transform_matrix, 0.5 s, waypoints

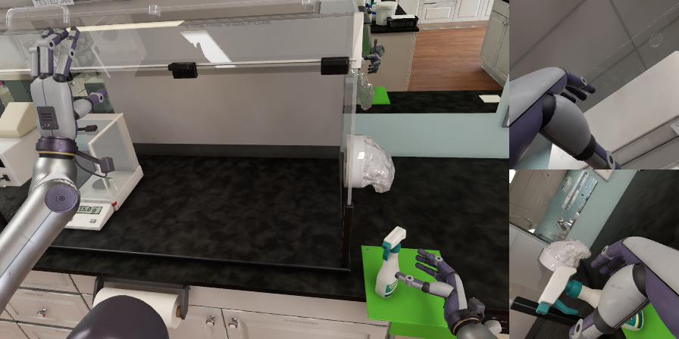R 509 -430 168, 64 77 -1, 76 -63 -17, 95, tips 16 -5 137, 28 107 138, 5 108 138, -17 108 134. L 491 245 711, 97 -5 25, 25 -1 -97, 106, tips 17 12 136, 29 -119 136, 6 -118 136, -18 -123 132. Camera -121 -176 896, 81 16 -56, 13 -99 -9
right matrix: 0.132 0.757 0.640 0.509 -0.104 -0.632 0.768 -0.430 0.986 -0.168 -0.005 0.168; gripper: 0.095; thumb: 0.016 -0.005 0.137; index: 0.028 0.107 0.138; middle: 0.005 0.108 0.138; ring: -0.017 0.108 0.134
left matrix: -0.050 0.248 0.967 0.491 -0.999 -0.013 -0.048 0.245 0.001 -0.969 0.249 0.711; gripper: 0.106; thumb: 0.017 0.012 0.136; index: 0.029 -0.119 0.136; middle: 0.006 -0.118 0.136; ring: -0.018 -0.123 0.132

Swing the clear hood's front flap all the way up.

right gripper: 0.096; thumb: 0.017 -0.005 0.136; index: 0.028 0.107 0.139; middle: 0.005 0.107 0.138
left matrix: -0.050 0.229 0.972 0.498 -0.999 -0.005 -0.050 0.244 -0.006 -0.973 0.229 0.718; index: 0.030 -0.127 0.132; middle: 0.005 -0.141 0.131; ring: -0.018 -0.121 0.133
